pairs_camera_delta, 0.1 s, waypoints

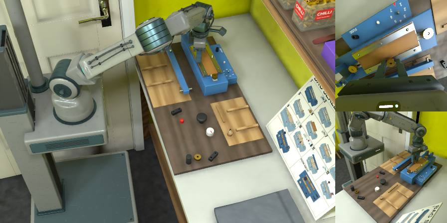R 130 -229 1873, 0 65 76, -9 75 -65, 28. Camera 1383, 0 -65 -76

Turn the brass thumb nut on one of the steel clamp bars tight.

position x=+0 y=-1 z=+0 rotation rx=+0.0 ry=+0.4 rz=+0.3 grip=-28
